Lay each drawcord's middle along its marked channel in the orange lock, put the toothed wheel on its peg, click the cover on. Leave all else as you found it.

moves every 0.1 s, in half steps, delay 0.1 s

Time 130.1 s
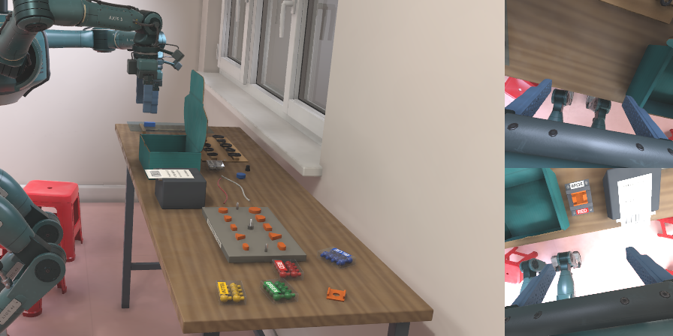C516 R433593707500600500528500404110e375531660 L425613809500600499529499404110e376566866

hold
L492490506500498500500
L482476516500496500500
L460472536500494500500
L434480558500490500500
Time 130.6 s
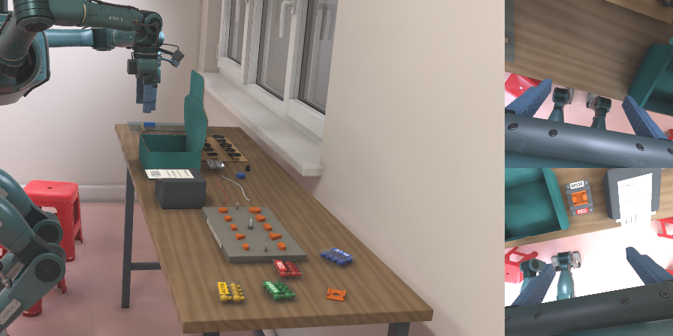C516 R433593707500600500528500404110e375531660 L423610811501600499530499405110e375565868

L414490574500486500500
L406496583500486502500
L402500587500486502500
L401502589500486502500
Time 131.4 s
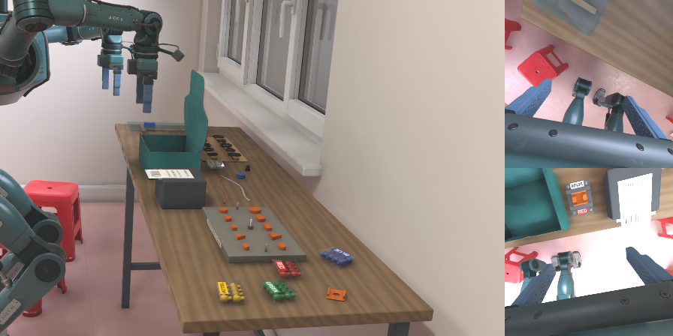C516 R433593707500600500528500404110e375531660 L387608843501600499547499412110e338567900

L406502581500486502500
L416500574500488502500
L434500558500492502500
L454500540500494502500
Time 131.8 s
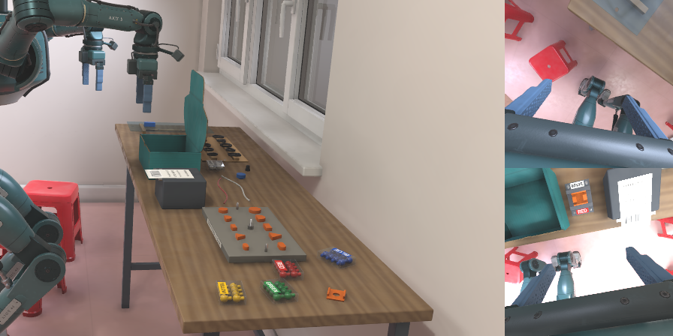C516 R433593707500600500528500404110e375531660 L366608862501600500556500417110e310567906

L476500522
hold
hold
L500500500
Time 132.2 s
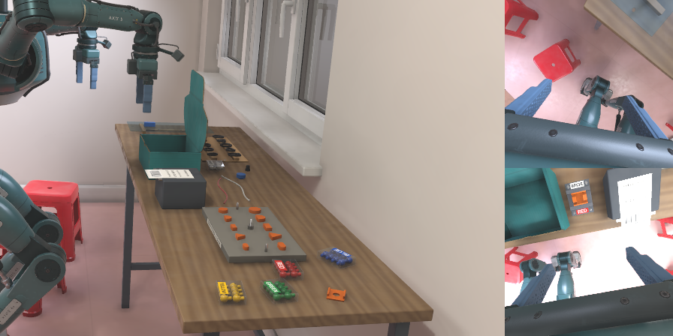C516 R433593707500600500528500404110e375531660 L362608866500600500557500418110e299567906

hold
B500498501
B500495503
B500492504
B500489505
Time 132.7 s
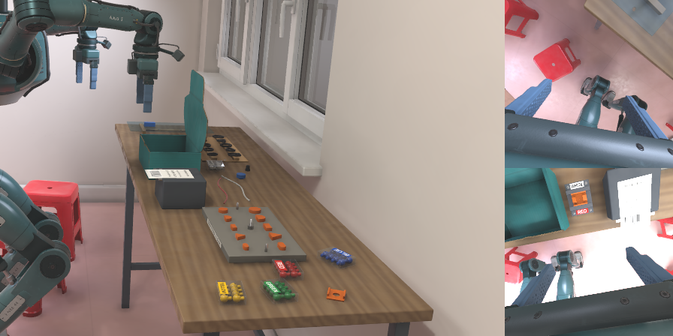C516 R434593707500600500528500404110e376531659 L361608865500600500558500418110e299567905

B500487507
B500484508
B501482509
B501480510
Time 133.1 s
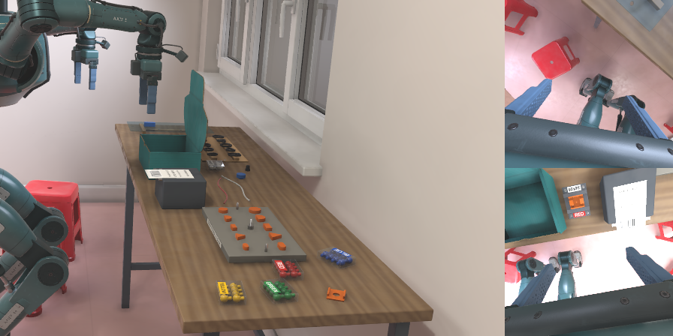C516 R436593705500600500530500405110e379531655 L361608862500600500559500419110e298567899

B501478512
B500475513
B500473513
B501472514
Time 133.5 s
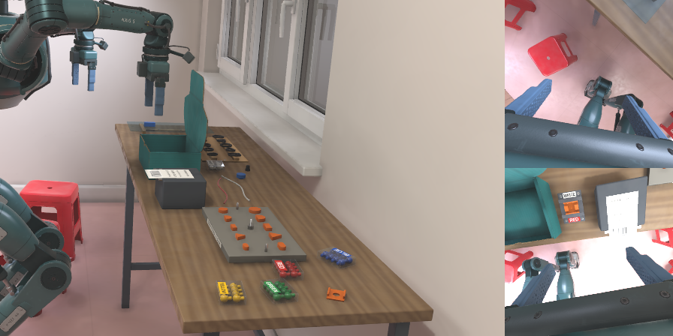C516 R441593700500600500533500406110e386531649 L361608855500600500562500421110e297567890

B501470516
B501468517
B501466517
B501465518
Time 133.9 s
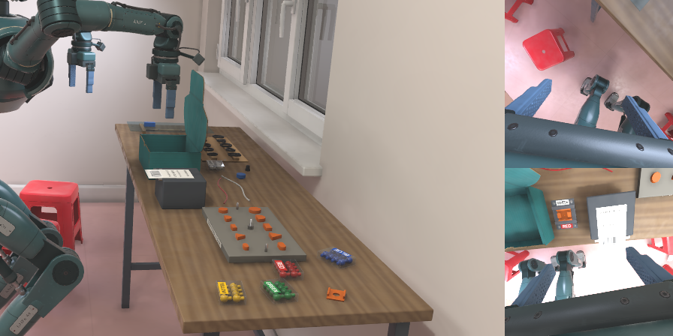C516 R449593694500600500538500407110e395531641 L361608844500600500565500424110e295567877

B501463519
B501462519
B501461519
B501461520
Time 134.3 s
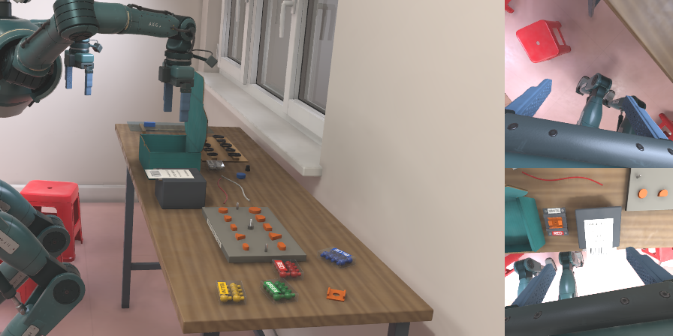C516 R457593686500600500542500409110e407531631 L362608832500600500569500428110e295567862

B501460521
B501459521
B502458521
B502458521
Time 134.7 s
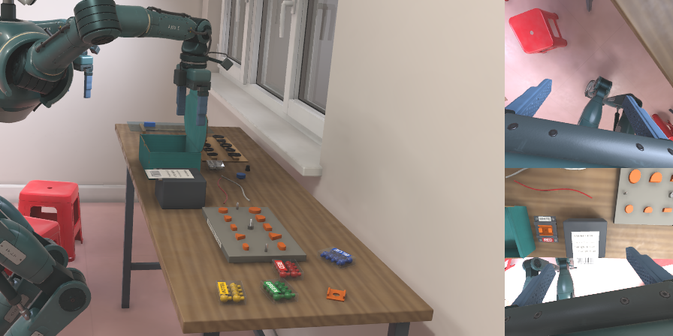C516 R466593680500600500547500412110e421531621 L364608821500600500573500432110e295567845

B501459522
B501459522
B501459521
B502459520
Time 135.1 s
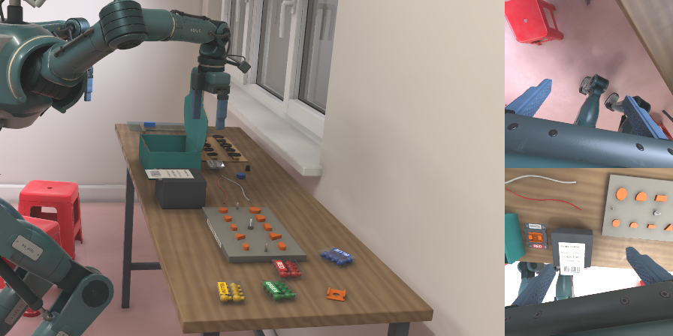C516 R479593673500600500553500415110e436531611 L366608806500600500578500437110e296567827

B501460520
B501460521
B501461520
B501462519
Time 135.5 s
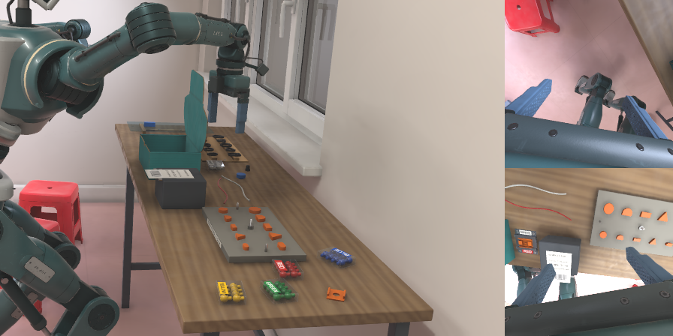C516 R490593667500600500558500419110e451531603 L370608793500600500581500442110e298567810

B501464518
B501465518
B501467517
B501468517
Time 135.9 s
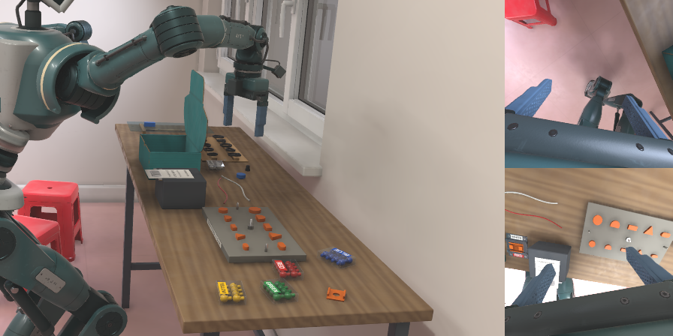C516 R499593663500600500562500422110e465531596 L373608782500600500584500446110e301567794

B501470516
B501472514
B501474513
B501476512
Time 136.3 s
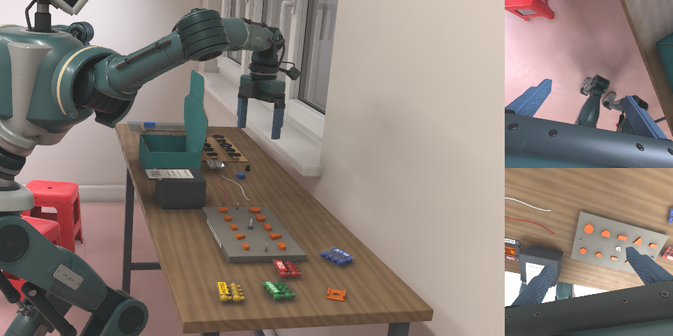C516 R509593659500600500566500425110e477531591 L377608772500600500587500450110e304567782

B500478511
B500481510
B500483509
B500485508
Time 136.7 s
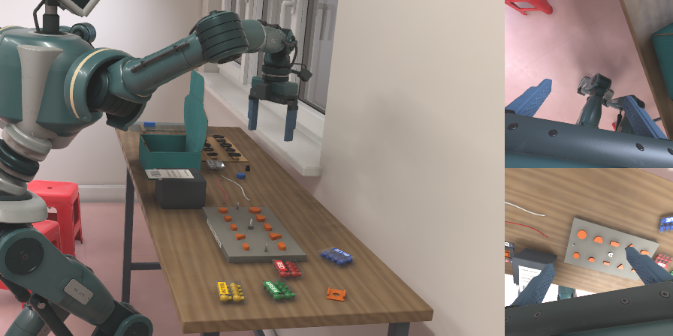C516 R516593657500600500569500427110e485531588 L380608765500600500588500453110e306567772

B500487506
B500490505
B501493504
B501496503
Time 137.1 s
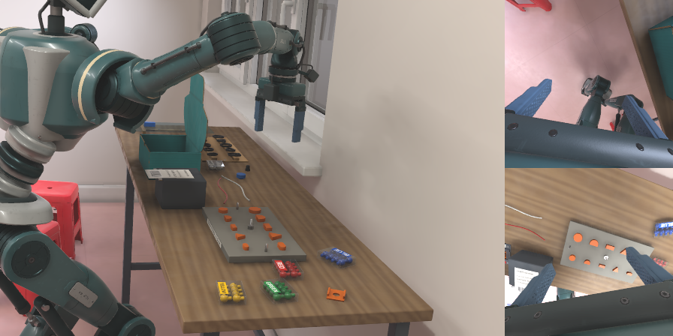C516 R520593655500600500570500429110e491531586 L382608761500600500589500455110e308567767

hold
hold
hold
R492506514500490500500
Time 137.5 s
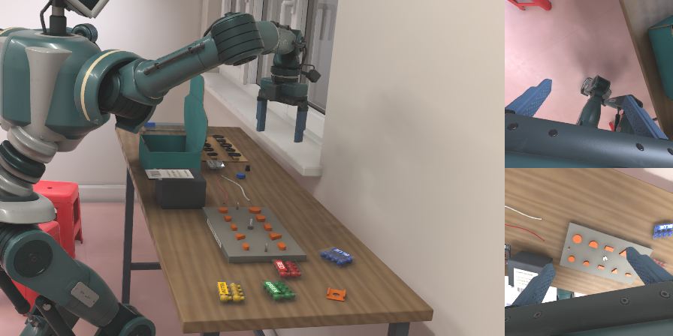C516 R521593655500600500570500429110e492531586 L382608761500600500590500456110e308567766

R484512530500476500500
R474518552500462500500
R466524568500450500500
R458528582500440500500
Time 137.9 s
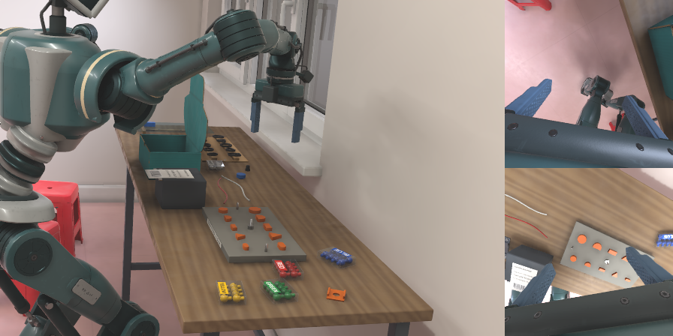C516 R518595661500600500580500441110e493529591 L382608761500600500590500456110e308567766

R453530588500436500500
R454532591500434500500
R455532589502434501500
R459528580502440501500e520514572
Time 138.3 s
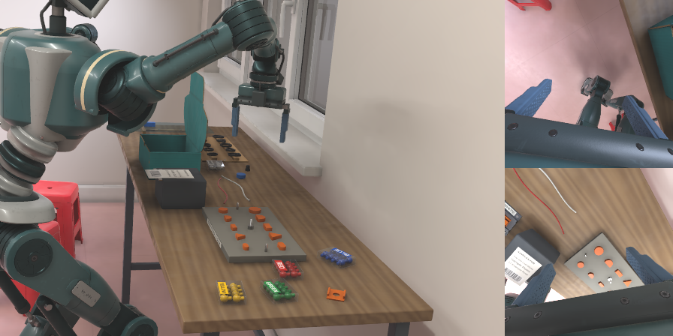C516 R509600677500600499597500476110e497525608 L382608761500600500590500455110e308567766

R465522565502450501500e518522560
R477516547502464501500e510516544
R486510531502478501500e503506529
R492504514501490498500e501502514
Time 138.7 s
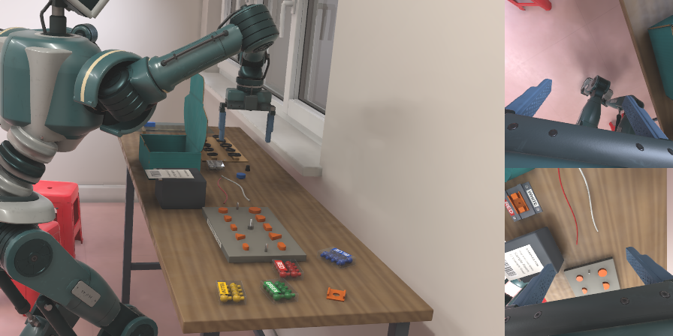C516 R501606693500600500598500519110e500528622 L382608761500600500590500455110e308567766

R498502504
R500500500
hold
hold
hold
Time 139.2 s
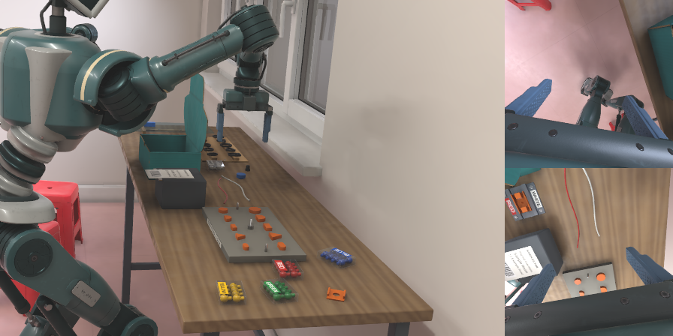C516 R500607695500600500597500523110e500529623 L382608761500600500590500455110e308567766

hold
R503498499
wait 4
R502498496
R507494495502504501500
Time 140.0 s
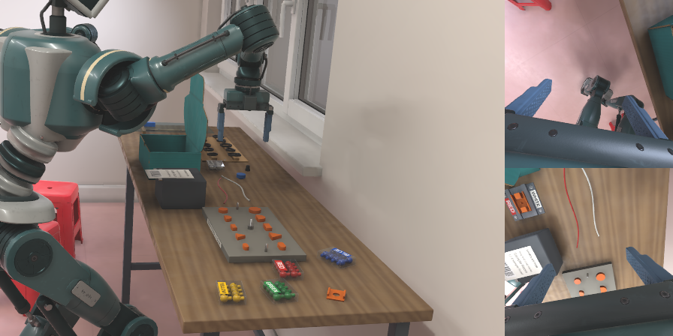C516 R500607695500600500597500523110e500529623 L382608761500600500590500456110e308567766

R513490489503508499500
R518486483503510499500e493490478
R523482478503512499500e492486473
R527476476505514498500e491488466
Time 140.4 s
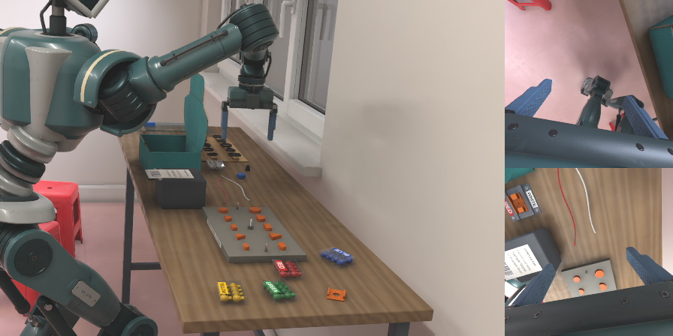C516 R503604692501600502598499518110e500528620 L382608761500600500590500455110e308567766

R529474470505516498500e490490459
R531472464507518499500e487492452
R532468461509522500500e485492447
R532468458511524501500e484496441
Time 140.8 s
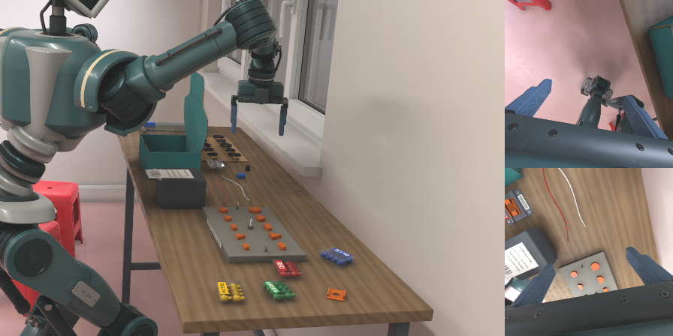C516 R510599686502600506600498505110e497526611 L382608761500600500590500455110e308567766

R531468455511524501500e483500439
R528468452512524504500e480504435
R524470451515526506500e479510432
R519472451518526509500e479516430
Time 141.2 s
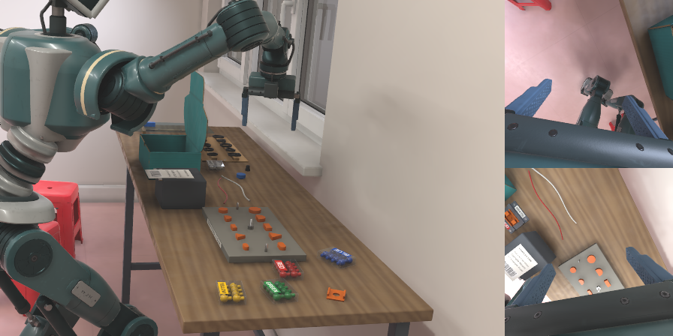C516 R516592676502599515599500487110e494526598 L382608761500600500590500456110e308567766

R514476453519526510500e480524431
R509480457520524513500e481532433
R504484463522522514500e482540436
R497486471525520518500e485548440
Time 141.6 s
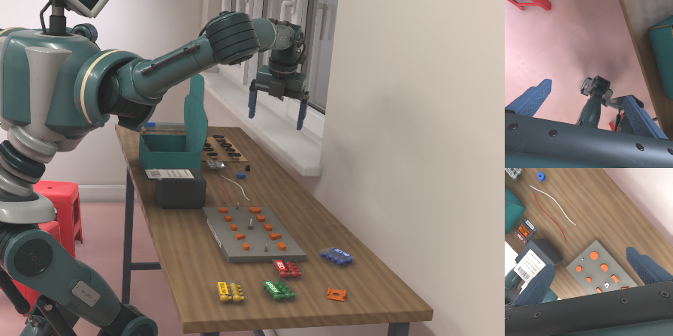C516 R518587667497596529595512470110e490531583 L382608761500600500590500455110e308567766

R491490479526516519500e486554445
R486494488525514520500e492560455
R480494499526510523500e497566464
R475492509528506524500e502570474
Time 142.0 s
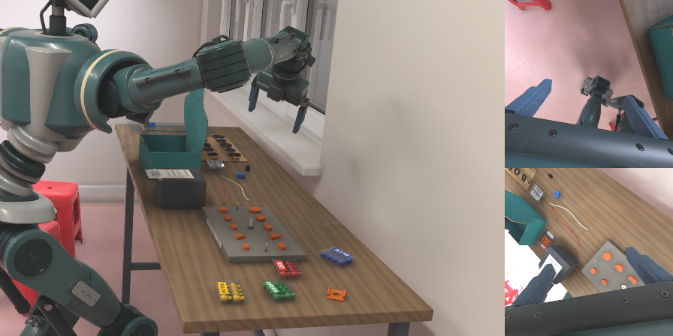C516 R516585663489587548588531463110e487542571 L382608761500600500590500455110e308567766

R469492520528502524500e507572483
R464488529526496523500e513572493
R458486536526492523500e519572503
R452484543524488522500e524566515
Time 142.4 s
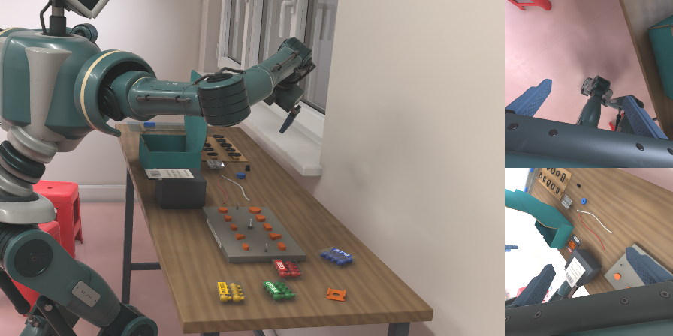C516 R509583668475573564580553472110e488557568 L382608761500600500590500456110e308567766

R449486548521484520500e528564524
R449492548514482516500
R451502549508478511500e537558549
R455520551502476505500e535532553
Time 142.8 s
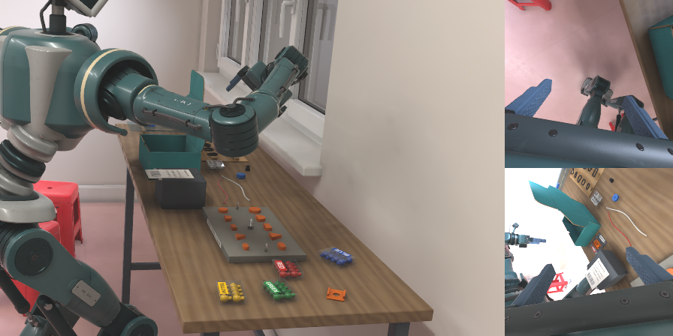C516 R499580678458559569574566488110e494572573 L382608761500600500590500456110e308567766

R461538552492476498500e538518561
R466556550485476490500e538522573
R473566547480476482500e536514573
R478570541477476479500e531504573
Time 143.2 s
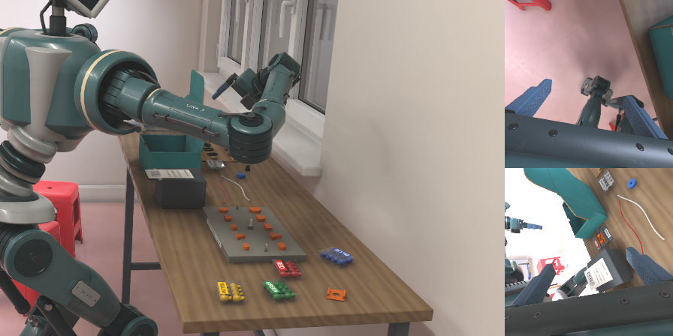C516 R491588687449564558577564497110e502578586 L382608761500600500590500455110e308567766

R486570535475478475500e528494571
R491566529475480471500e523492571
R494558524474480468500e520486569
R500550521476482469500e515484565
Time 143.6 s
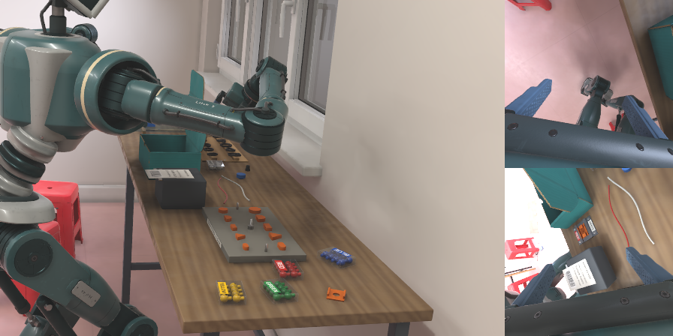C516 R487604695456583534588547501110e508578602 L382608761500600500590500455110e308567766

R506544519478484468500e512478558
R509538514479484468500e509472555
R512530511480486469500e506474553
R515522510484488471500e503476545
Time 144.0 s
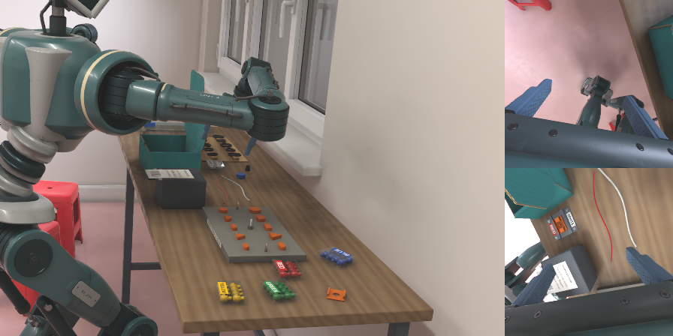C516 R488613699473595515596526507110e511573615 L382608761500600500590500455110e308567766

R515518506487490473500e502474539
R515514506488492476500e501478532
R516508504489494478500e499480527
R514506503491496484500e498480524
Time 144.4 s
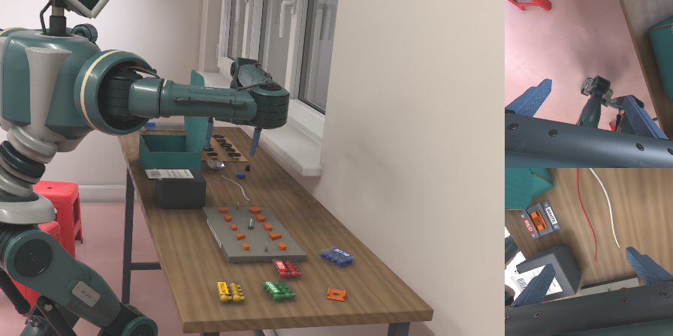C516 R491616701491599505599508512110e511569623 L382608761500600500590500456110e308567766

R510504503493496487500
R508502502496496491500
R504502500498498495500
hold
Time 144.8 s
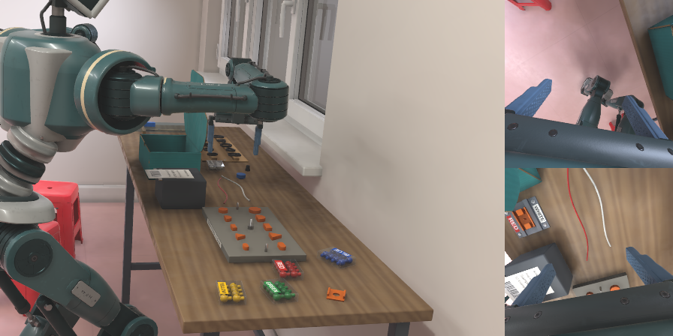C516 R494617701500600500599500515110e511566627 L382608761500600500590500456110e308567766

hold
R499516502500500500460
R496536503500500500460
R496556503500500500460
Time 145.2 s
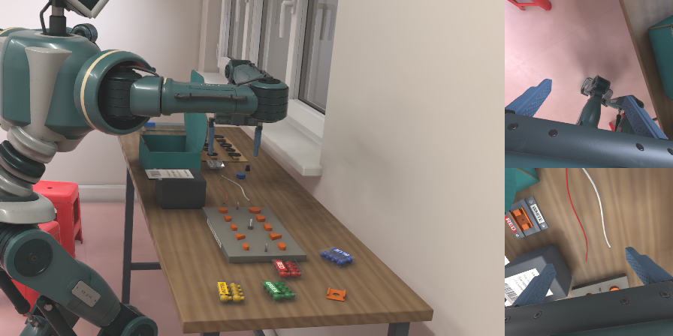C516 R494619701500600500599500515104e511566627 L382608761500600500590500455110e308567766

R495566504500500500460
R495572504500500500460
R495572504500500500460e498526508
R495570504500500500460e497526510
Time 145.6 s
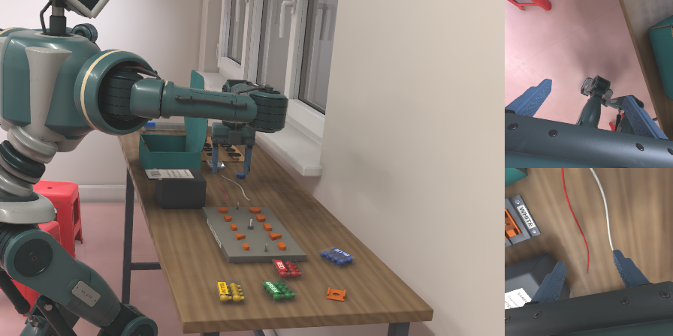C516 R493631702500600500599500515072e511572628 L382608761500600500590500455110e308567766

R497562505500500500460e497522510
R496548503500500500464
R499534502
R500524500
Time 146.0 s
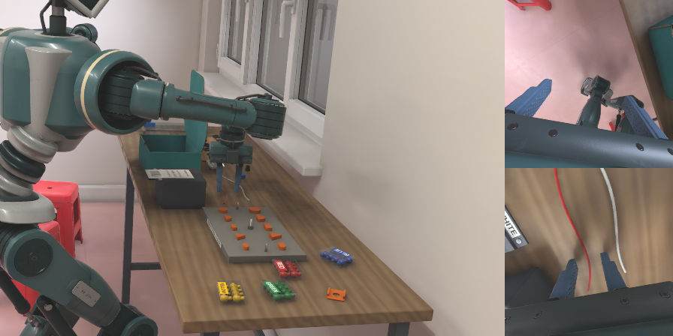C516 R492645703500600500599500515032e510577630 L382608761500600500590500455110e308567766

R500518500
hold
R500506500
R500506500500500500482
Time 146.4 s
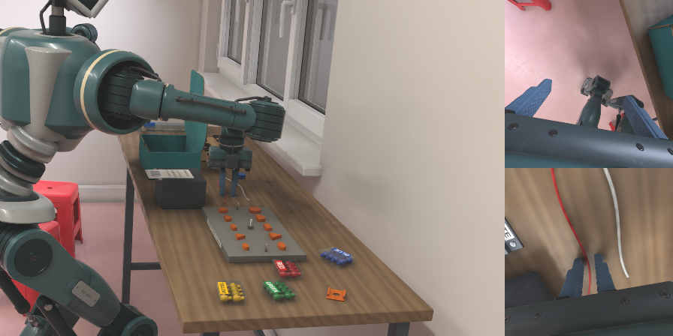C516 R492647703500600500599500515018e510578630 L382608761500600500590500455110e308567766

hold
hold
hold
hold
